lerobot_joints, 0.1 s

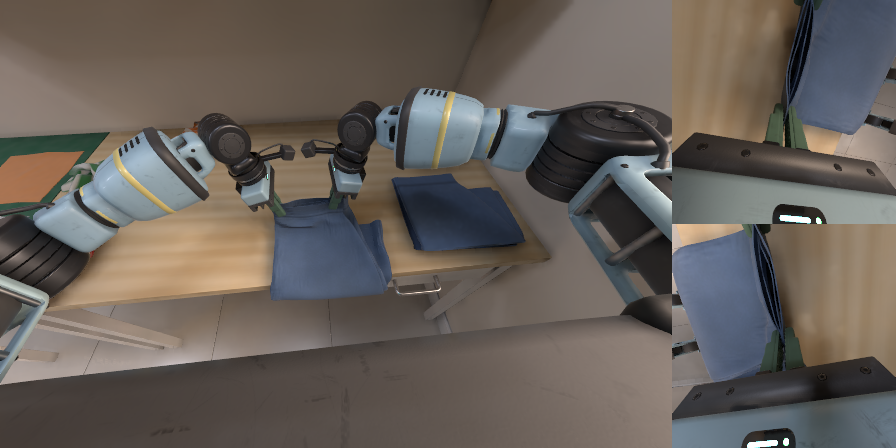R joints 115 20 -99 81 99 -67 -35, 558 -37 874, -1 26 -97, 100 6 1, 6. L joints 96 29 -71 89 80 -85 -31, 549 96 872, 0 -26 -97, -100 -4 1, 5. Torso joints 406. Base. Head -6 54. Camera 186 -7 1302, 58 -6 -81, -10 -100 0
{"right_j1.pos": 115.4, "right_j2.pos": 20.4, "right_j3.pos": -99.3, "right_j4.pos": 81.1, "right_j5.pos": 98.8, "right_j6.pos": -67.4, "right_j7.pos": -35.2, "right_grip.pos": 5, "left_j1.pos": 95.8, "left_j2.pos": 28.6, "left_j3.pos": -70.8, "left_j4.pos": 88.8, "left_j5.pos": 79.7, "left_j6.pos": -85.4, "left_j7.pos": -31.4, "left_grip.pos": 4, "t1.pos": 406.4, "forward.pos": 0.0, "left.pos": 0.0, "turn_left.pos": 0.0, "pan.pos": -5.7, "tilt.pos": 54.4}

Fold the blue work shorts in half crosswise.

{"right_j1.pos": 113.1, "right_j2.pos": 18.6, "right_j3.pos": -98.9, "right_j4.pos": 75.9, "right_j5.pos": 99.7, "right_j6.pos": -67.9, "right_j7.pos": -38.7, "right_grip.pos": 6, "left_j1.pos": 95.0, "left_j2.pos": 26.9, "left_j3.pos": -71.2, "left_j4.pos": 84.2, "left_j5.pos": 79.8, "left_j6.pos": -84.9, "left_j7.pos": -34.2, "left_grip.pos": 0, "t1.pos": 406.4, "forward.pos": -0.1, "left.pos": 0.0, "turn_left.pos": 0.0, "pan.pos": -5.7, "tilt.pos": 54.4}
